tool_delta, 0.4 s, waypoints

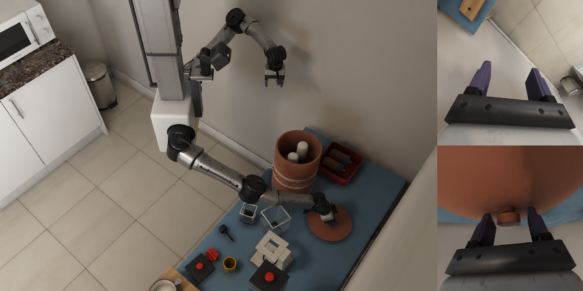R 471 1683 869, 50 86 1, -1 0 100, 58. L 215 1303 1422, 0 100 -1, -100 0 9, 64. Base. Camera 2432, -4 78 62, 100 5 0

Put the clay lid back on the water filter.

R500500499501500500460 L501500500 B500500500
